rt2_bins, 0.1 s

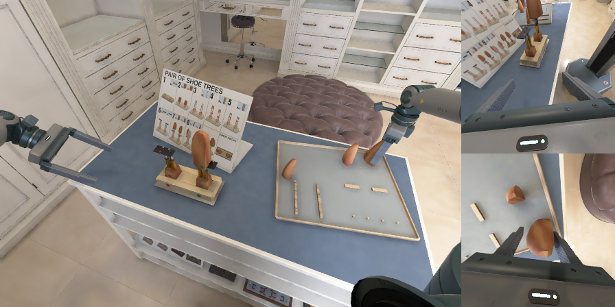R 504 -767 51, 0 1 -100, 53 -85 -1, 78. L 721 219 134, -24 -75 -62, -95 30 0, 128. Base. Head -19 46. Camera 133 -29 675, 65 -23 -72, -33 -95 0

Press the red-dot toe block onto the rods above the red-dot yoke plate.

0 128 128 128 128 128 128 100 128 128 128 128 128 128 0 128 128 128 128 128
